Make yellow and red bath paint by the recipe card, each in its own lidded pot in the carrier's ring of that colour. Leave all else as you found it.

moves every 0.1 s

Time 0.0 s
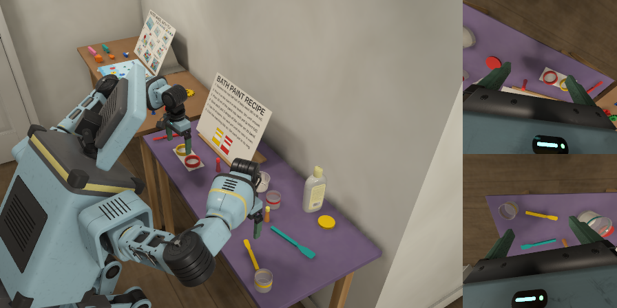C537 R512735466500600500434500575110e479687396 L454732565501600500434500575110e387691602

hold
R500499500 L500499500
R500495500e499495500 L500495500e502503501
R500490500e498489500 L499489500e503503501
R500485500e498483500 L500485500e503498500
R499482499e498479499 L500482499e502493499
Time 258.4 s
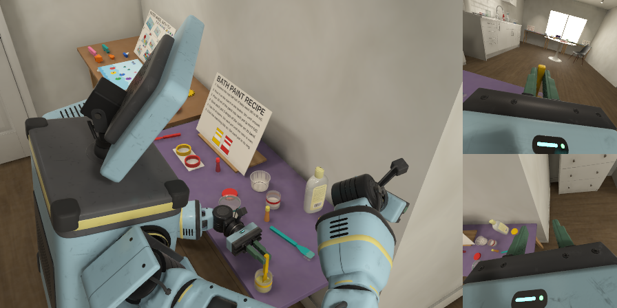C537 R594659415561557554566500425050e536637313 L532748442563499422422500437013e420738478

L505500484
L494500492
L486500504
L488500514
L495500516
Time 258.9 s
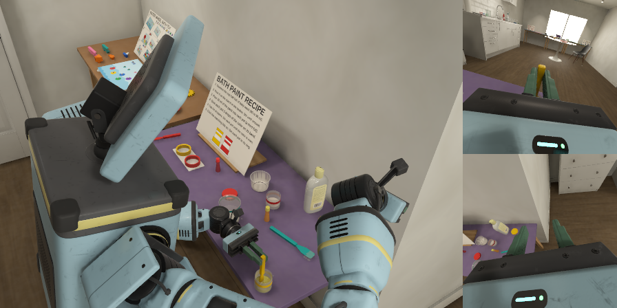C537 R594659415561557554566500425050e536637313 L528748443563500423423500437013e417739478

L505500507
L513500496
L513499487
L506500484
L495501492
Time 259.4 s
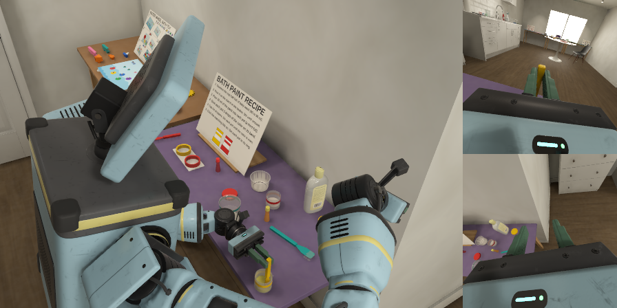C537 R594659415561557554566500425050e536637313 L532748439563500422422500437013e422738477

L486500504
L487500514
L494500516
L506500507
L514500496
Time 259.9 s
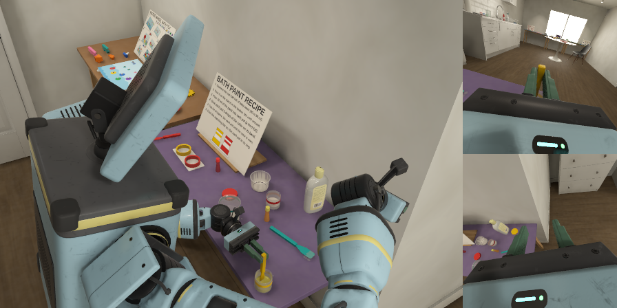C537 R594659415561557554566500425050e536637313 L529748444563500422422500437013e418738479

L513499487
L506500484
L494500492
L486500503
L487500514
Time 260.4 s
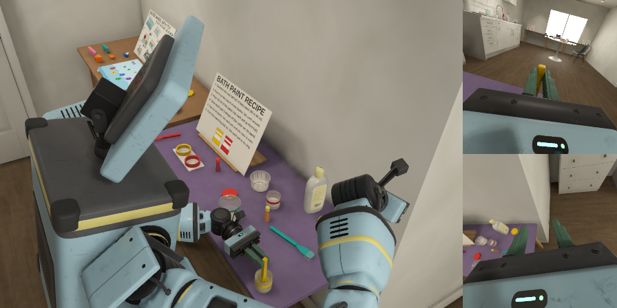C537 R594659415561557554566500425050e536637313 L529748440563500423423500437013e418739477

L494500517
L505500507
L514500496
L513500487
L506500484
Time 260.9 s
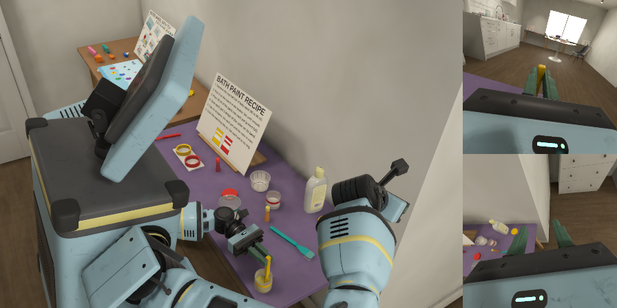C537 R594659415561557554566500425050e536637313 L533748440563500422422500437013e421738477

L495500492
L486500504
L487500514
L494500516
L505500507
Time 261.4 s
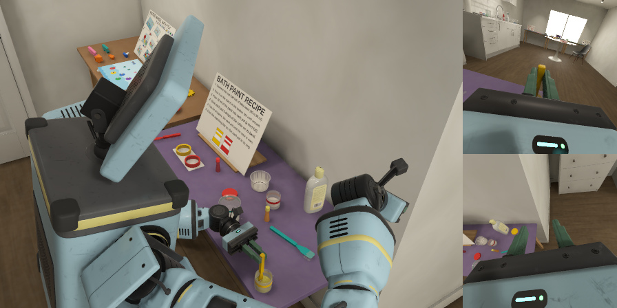C537 R594659415561557554566500425050e535637313 L528748444563500422422500437013e417739479

L514500496
L513500487
L506500484
L494500492
L486500503
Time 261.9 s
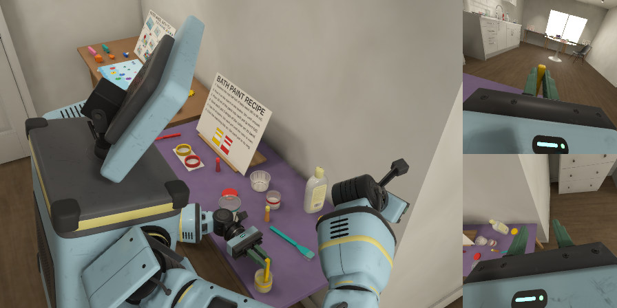C537 R594659415561557554566500425050e536637313 L531748439563500423423500437013e420738476

L488500514
L495499517
L505500507
L513501496
L513500487
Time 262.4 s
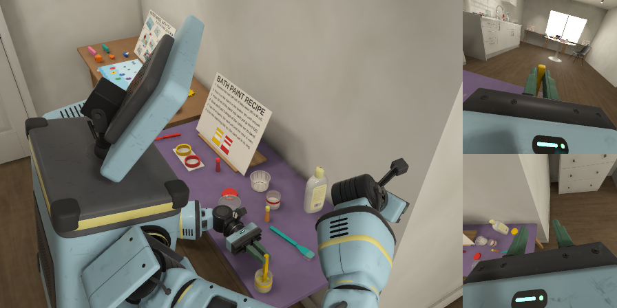C537 R594659415561557554566500425050e536637313 L531748443563500422422500437013e420738478

L506500484
L494500492
L486500503
L488500514
L495499517
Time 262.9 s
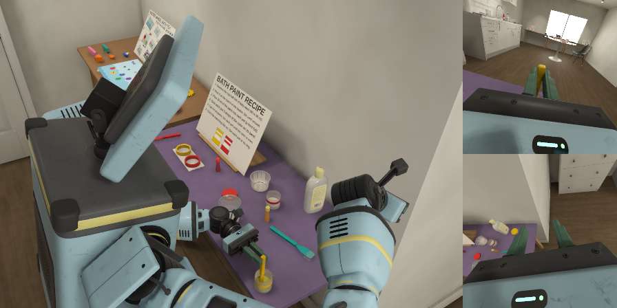C537 R594659415561557554566500425050e536637313 L528748443563500423423500437013e417739478

L505500507
L513501496
L512500487
L507500483
L503500489
